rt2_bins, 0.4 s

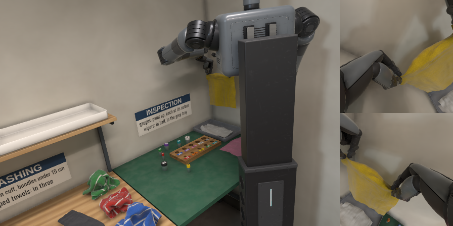R 560 -24 412, 24 6 -97, 71 -69 14, 0, tips 15 33 124, 23 46 124, 6 45 63, -14 43 56. L 715 93 413, 20 -4 -98, -60 78 -15, 0, tips 17 -33 123, 24 -48 124, 6 -45 63, -14 -43 57. Base. Camera -1007 341 770, 94 4 -34, -1 -99 -13

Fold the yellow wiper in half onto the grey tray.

0 128 128 119 128 128 128 255 128 128 128 128 128 128 128 128 128 128 128 128 128 128 120 128 128 128 255 128 128 128 128 128 128 128 128 128 128 128 128 128 128 128
